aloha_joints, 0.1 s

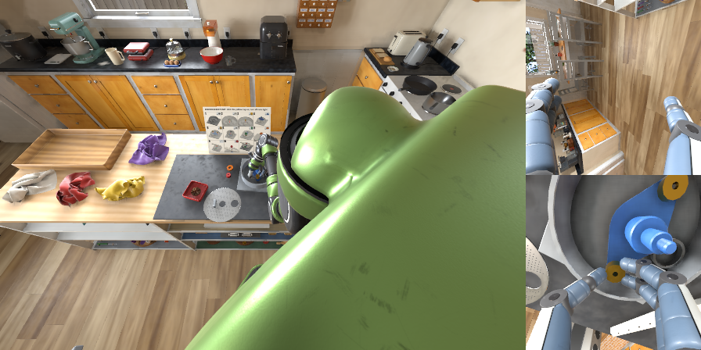R joints 46 14 82 38 -112 73, 431 -491 89, 0 0 -100, -33 -94 0, 16, tips 0 -16 145, 12 17 146, -12 16 146. L joints 30 -17 140 0 -107 0, 408 408 267, 71 41 -57, -49 -28 -82, 126, tips 0 75 145, 12 -74 147, -12 -74 147. Torso joints 768. Base. Head -54 56. Camera 74 -59 922, 33 -45 -83, -81 -59 0
[0.519, -0.305, 2.439, -0.002, -1.866, 0.004, 1.00, 0.000, 0.075, 0.145, 0.012, -0.074, 0.147, -0.012, -0.074, 0.147, 0.799, 0.238, 1.438, 0.663, -1.948, 1.273, 0.12, 0.000, -0.016, 0.145, 0.012, 0.017, 0.146, -0.012, 0.016, 0.146, 0.768, 0.000, 0.000, 0.000, -0.938, 0.974]

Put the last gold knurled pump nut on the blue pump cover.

[0.519, -0.305, 2.439, -0.002, -1.865, 0.004, 1.00, 0.000, 0.075, 0.145, 0.012, -0.074, 0.147, -0.012, -0.074, 0.147, 0.799, 0.238, 1.403, 0.655, -1.919, 1.250, 0.01, 0.000, -0.011, 0.144, 0.012, 0.012, 0.144, -0.012, 0.011, 0.144, 0.768, 0.000, 0.000, 0.000, -0.937, 0.974]
